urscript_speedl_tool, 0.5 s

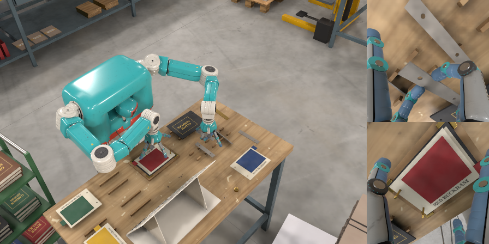R -198 1397 1217, 2 100 -1, -71 2 70, 126, tips 0 -73 123, 94 0 111, 0 72 123, -96 0 109. L 73 1443 1322, 1 100 -1, -72 1 -69, 18, tips 0 16 111, 85 0 117, 0 -15 111, -85 0 117. Base. Camera 1494, -3 71 71, 100 4 0

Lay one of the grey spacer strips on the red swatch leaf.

speedl(in_tool([0.009, -0.003, 0.000, -0.01, 0.01, 0.03]), a=5) # right
rq_move(1) # right
set_thumb([0.000, 0.000, 0.000]) # right
set_index([-0.002, 0.000, 0.002]) # right
set_middle([0.000, 0.000, 0.000]) # right
set_ring([0.000, 0.000, 0.000]) # right
speedl(in_tool([-0.006, 0.007, -0.013, 0.00, -0.03, 0.00]), a=5) # left
rq_move(249) # left
set_thumb([0.000, 0.000, 0.000]) # left
set_index([0.000, 0.000, 0.000]) # left
set_middle([0.000, 0.000, 0.000]) # left
set_ring([0.000, 0.000, 0.000]) # left
set_base([0.000, 0.000, 0.000])
